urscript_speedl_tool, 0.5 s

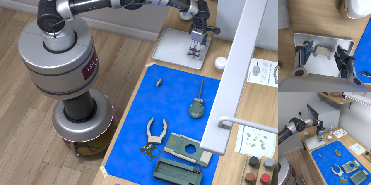R 168 1620 1328, 0 100 0, -44 0 -90, 81. Camera 1657, -6 83 55, 100 8 0

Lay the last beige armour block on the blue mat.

speedl(in_tool([0.000, 0.000, 0.015, 0.00, 0.00, 0.00]), a=5)
rq_move(167)
